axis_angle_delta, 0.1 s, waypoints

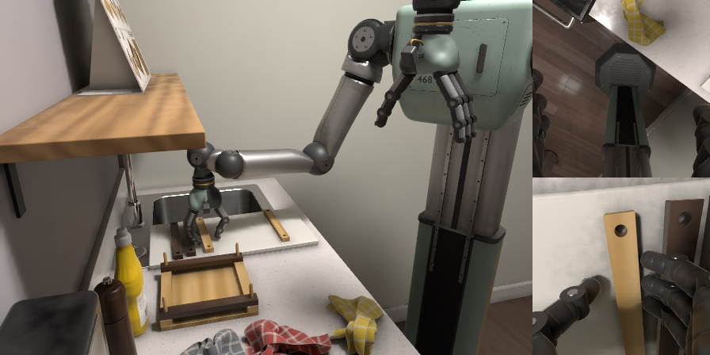R 495 -469 951, 0 1 -100, 87 -49 0, 36, tips 0 -28 145, 23 26 146, 0 26 147, -23 26 147. L 406 63 1327, 0 0 -100, 0 -100 0, 126, tips 0 76 145, 23 -74 147, 0 -74 147, -23 -74 147. Base. Camera 1057 343 1465, -66 -67 -33, -71 70 -1

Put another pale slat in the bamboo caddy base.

right position: -0.4 0.2 -0.4; rotation: -0.49 0.24 0.84 0.7; thumb: 0.0 0.0 0.0; index: 0.0 0.0 0.0; middle: 0.0 0.0 0.0; ring: 0.0 0.0 0.0
left position: 0.0 0.1 0.0; rotation: -0.62 -0.78 0.00 0.1
base: 0.0 0.0 0.0
